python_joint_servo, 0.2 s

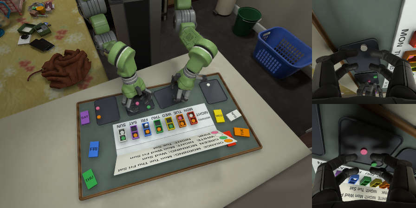R joints -14 -16 37 104 128 141 24, 453 -92 27, 25 12 -96, -44 90 -1, 26, tips 18 -21 131, 18 21 131, -18 20 130, -18 -20 130. L joints -8 -28 75 65 138 145 -52, 431 82 29, -4 -25 -97, 99 -15 0, 24, tips 18 20 131, 18 -20 130, -18 -21 131, -18 20 130. Torso joints 639. Base. Camera 810 -106 666, -48 12 -87, 23 97 0
right.servo_j([-0.240, -0.274, 0.645, 1.821, 2.240, 2.467, 0.427])
right.gripper.move(0.026)
right.move_thumb(0.018, -0.021, 0.131)
right.move_index(0.018, 0.021, 0.131)
right.move_middle(-0.018, 0.020, 0.130)
right.move_ring(-0.018, -0.020, 0.130)
left.servo_j([-0.144, -0.493, 1.313, 1.142, 2.405, 2.539, -0.913])
left.gripper.move(0.024)
left.move_thumb(0.018, 0.020, 0.131)
left.move_index(0.018, -0.020, 0.130)
left.move_middle(-0.018, -0.021, 0.131)
left.move_ring(-0.018, 0.020, 0.130)
torso.move(0.639)
base.move(0.000, 0.000, 0.000)

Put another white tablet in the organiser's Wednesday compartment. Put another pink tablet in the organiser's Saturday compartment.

right.servo_j([-0.241, -0.294, 0.641, 1.816, 2.280, 2.411, 0.478])
left.servo_j([-0.132, -0.492, 1.271, 1.159, 2.449, 2.512, -0.904])
left.gripper.move(0.025)
left.move_ring(-0.018, 0.021, 0.131)
torso.move(0.638)
